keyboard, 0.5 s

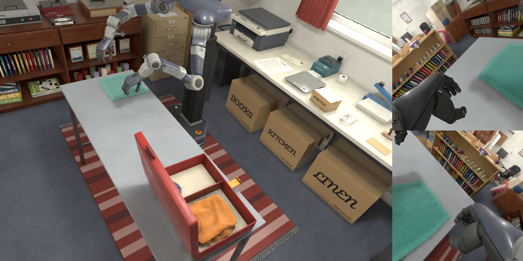R -454 997 1660, 8 100 -1, -57 4 -82, 34, tips 15 23 124, 21 72 126, 4 71 125, -13 72 121, -27 73 109. L -240 989 1339, -3 100 6, 96 2 30, 36, tips 15 -21 124, 21 -72 126, 4 -73 125, -12 -73 121, -28 -75 109. Base. Camera 1120, 9 68 73, 99 -13 0

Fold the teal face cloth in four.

R> a10 f24 s46 i2 e2 l2 x1 middle 0 -1 0 ring 0 -1 0 L> a66 f25 w40 i2 e1 l4 x2 thumb 0 -1 0 index 0 1 0 middle 0 1 0 ring 0 1 0 little 0 1 0
